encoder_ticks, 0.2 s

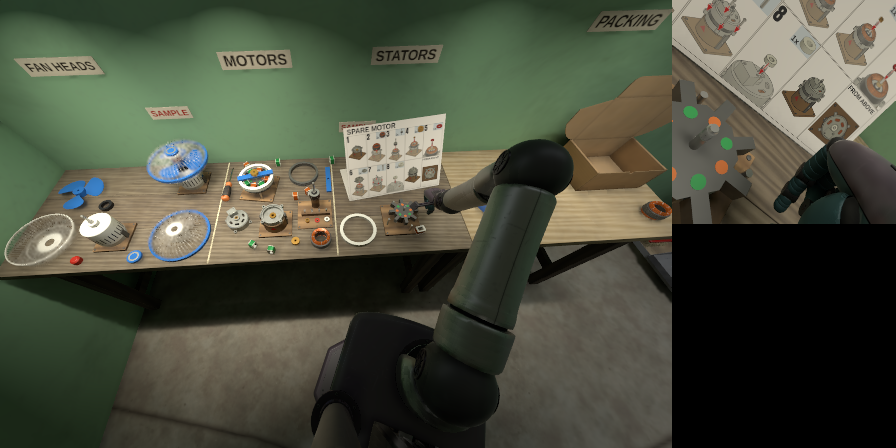R joints 5 62 6 89 -22 -9 -7, 656 20 70, 7 -16 -98, 92 39 0, 3, tips 15 33 124, 16 60 125, 6 43 74, -10 40 66, -21 39 59. Torso joints 823. Base. Camera 8 177 873, 49 17 -85, 33 -94 0
2101,2756,2111,3057,1797,1944,1970,3,15,33,124,16,60,125,6,43,74,-10,40,66,-21,39,59,823,0,0,2048

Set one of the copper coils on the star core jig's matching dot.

2178,2758,2196,3051,1746,1981,1963,17,15,23,124,15,71,125,6,43,74,-10,40,66,-21,39,60,823,0,0,2048
